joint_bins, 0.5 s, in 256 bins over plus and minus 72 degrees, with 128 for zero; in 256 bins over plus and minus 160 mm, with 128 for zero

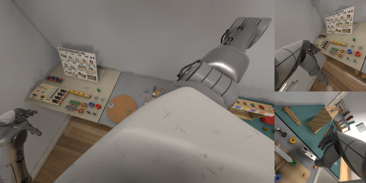R joints 8 93 -110 119 33 -43 -158, -36 -584 100, -10 19 -98, -79 -61 -4, 45, tips 14 20 134, 25 81 135, 7 82 135, -11 43 72. L joints 20 30 -20 144 19 -115 43, 498 233 393, 0 0 -100, -100 0 0, 104, tips 9 10 133, 25 -112 135, 6 -113 135, -11 -113 131. Torso joints 939. Base. Head -44 60. Camera 101 -49 840, 36 -35 -87, -69 -72 0

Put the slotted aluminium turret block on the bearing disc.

128 119 128 119 130 127 126 111 128 128 128 128 128 128 128 128 128 128 128 128 128 128 128 128 128 128 128 255 128 128 128 128 128 128 128 128 128 128 128 128 128 128 128 128 128 128
